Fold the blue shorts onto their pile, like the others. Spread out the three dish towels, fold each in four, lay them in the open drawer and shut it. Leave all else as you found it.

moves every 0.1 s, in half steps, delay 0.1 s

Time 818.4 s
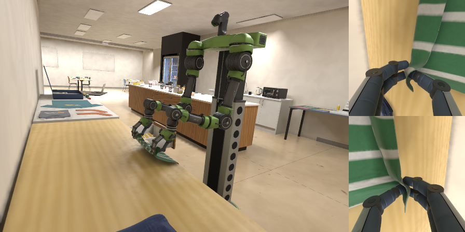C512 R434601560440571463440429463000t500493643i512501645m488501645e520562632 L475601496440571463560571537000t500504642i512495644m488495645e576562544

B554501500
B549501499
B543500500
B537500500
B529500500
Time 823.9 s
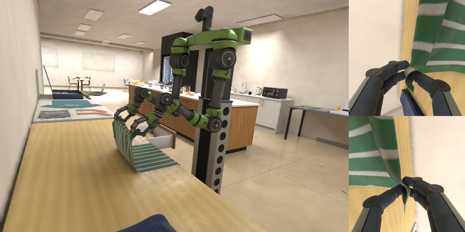C512 R416571549426548453459412474000t500493643i512501645m488501645e506564627 L457571484426548453541588525000t500505642i512495644m488495644e565564534

R586524554505500491500 L585524556505500491500
R585532556507500490500 L585530556507500490500
R586534554507500490500 L585536556507500490500
R582542553507500490500 L582544553507500490500
R579552550507500490500 L577554549507500490500
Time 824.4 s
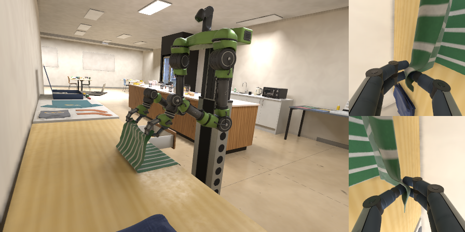C512 R431576559429554455455416471000t500493643i512501645m488501645e516564637 L472576494429554455546584528000t500505642i512495644m488495644e578563539

R574560549507500490500 L574560546507500490500
R571564546507500490500 L573562545507500490500
R571566546507500490500 L573564545507500490500
R570566545507500490500 L570566545507500490500
R570568545505500491500 L570568545505500491500
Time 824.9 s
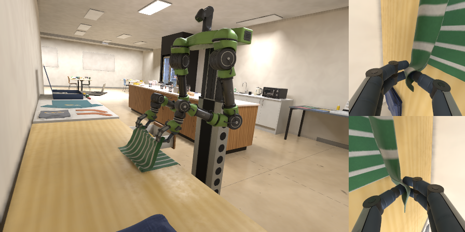C512 R446588568433560458449420468000t500493643i512501645m488501645e526560650 L487588503433560458551580532000t500504642i512495644m488495644e595560543

R568568544505500491500 L568570544505500491500
R568570544504500493500 L568572544505500494500
R567572545503500494500 L568572544505500494500
R567572545 L568572544503500497500
R566572544 L567570542
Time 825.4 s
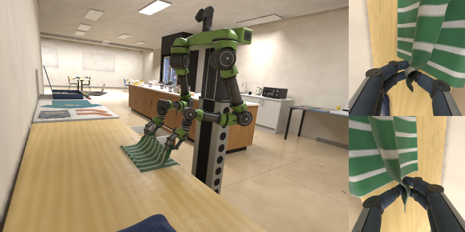C512 R460602576435565460445424466000t500493643i512501645m488501645e531554664 L500602511436565459555576535000t500504642i512495644m488495644e610554543

R557562539500500500500 L558562537499500501500
R545550531 L545550528
R528530517 L528532517
R514516508
L504506504
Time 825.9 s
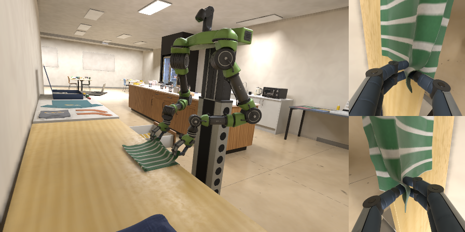C512 R469612582435565460445424466000t500493643i512501645m488501645e529548676 L510612517435564459554577534000t500504642i512495644m488495644e621548537

hold
hold
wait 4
R500500500499500501500
R494502497501500499500 L494502497503500497500
R486508492505500491500 L487508491505500491500
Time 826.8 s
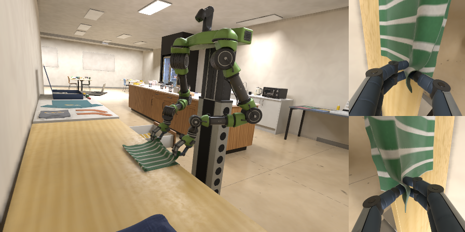C512 R469613583435565459445424466000t500493643i512501645m488501645e529548677 L510613518436565459555576535000t500504642i512495644m488495644e621547536

R478514485511500485500 L478514485509500487500
R474520481512500481500 L472518483511500483500
R475520483511500483500 L474520484511500483500
R480520487508500486500 L480520487509500484500
R484518491507500490500 L485520489508500488500
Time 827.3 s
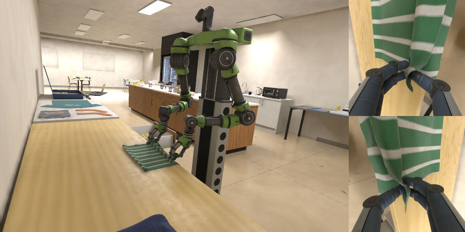C512 R465616580443573464438432461000t500493643i512501645m488501645e531553666 L506616515442573463562568539000t500504642i512495644m488495645e611553542

R490518493505500491500 L490518493507500490500
R493516496505500494500 L494516495
R496514499 L496512496
R499510499 L500510500
R501506501 L501506501
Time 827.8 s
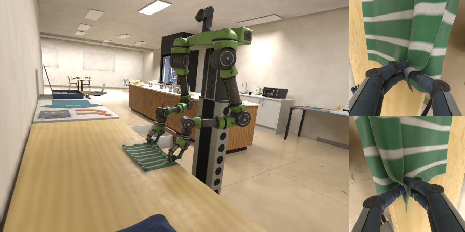C512 R464620579446577466435436459000t500494643i512501645m488501645e531555661 L505619514446577466565564541000t500504642i512495644m488495645e607555543

R507504504 L504506504
R510504507 L509504505
R512502508 L510504507
R512502508 L513502507
R513502509 L514500508
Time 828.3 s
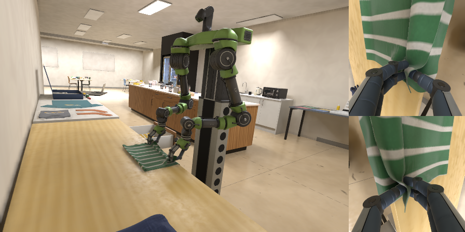C512 R465620580445577466435436459000t500494643i512501645m488501645e531555663 L506620515446577466565564541000t500504642i512495644m488495645e609554543

R513502509 L514500508
R513502509 L513500509
R513502509 L512500508
R513500509499500501500 L512498508
R513496509497500503500 L512496508497500503500
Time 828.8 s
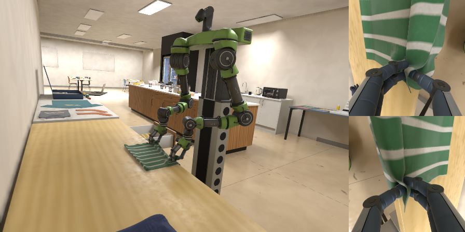C512 R468620581445577466435436459000t500494643i512501645m488501645e531553666 L508620517446577466565564541000t500504642i512495644m488495645e611553542

R512492508495500506500 L510490507496500507500
R510486507495500509500 L510486507493500510500
R506484505493500510500 L507484504493500510500
hold
R501494501
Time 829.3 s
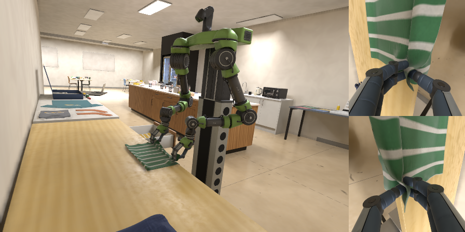C512 R469618582442573464438432461000t500494643i512501645m488501645e531551670 L510618518442573463562569539000t500504642i512495644m488495645e615551540

L500498500
hold
hold
hold
hold
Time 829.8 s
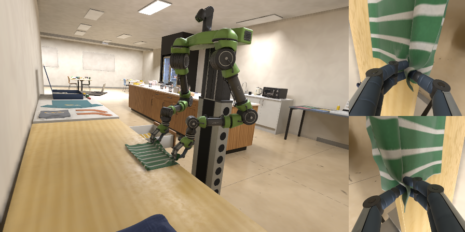C512 R469617583441572463439431462000t500494643i512501645m488501645e531551672 L510617518441572463561569538000t500504642i512495644m488495645e616550540

R500502500 L500502500
hold
hold
hold
hold
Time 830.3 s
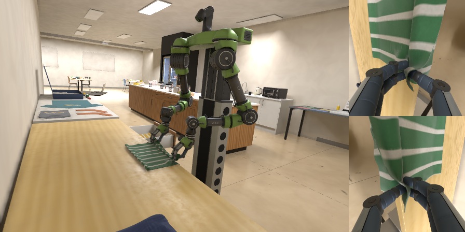C512 R469618583441572463439431462000t500494643i512501645m488501645e531551671 L510618518441572463561569538000t500504642i512495644m488495645e616550540

hold
hold
hold
hold
hold
